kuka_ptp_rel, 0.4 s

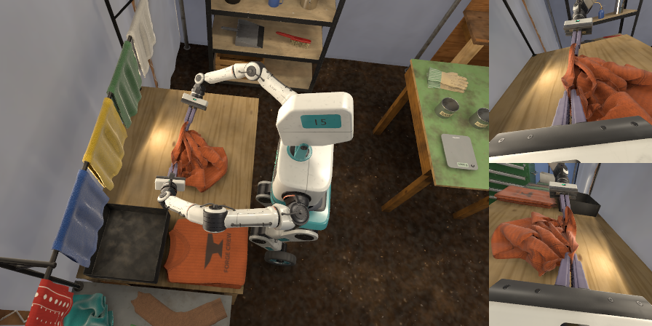R joints 102 35 -148 54 -158 -66 61, 616 -205 873, 17 85 -49, 99 -15 8, 5. L joints 106 19 -148 67 -144 -44 60, 616 18 873, 18 -85 -50, -98 -15 -9, 5. Torso joints 282. Base. Camera 242 668 2304, 3 -46 -89, -98 -17 6

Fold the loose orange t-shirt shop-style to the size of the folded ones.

R: PTP_REL {A1 -0.12, A2 -0.10, A3 0.02, A4 -0.21, A5 0.03, A6 -0.09, A7 0.04}
R: GRIP(0.0)
L: PTP_REL {A1 -0.11, A2 -0.03, A3 -0.02, A4 -0.18, A5 -0.01, A6 -0.12, A7 0.03}
L: GRIP(6.6)
SET_base({forward 28.6, left -0.3, turn_left -1.01})
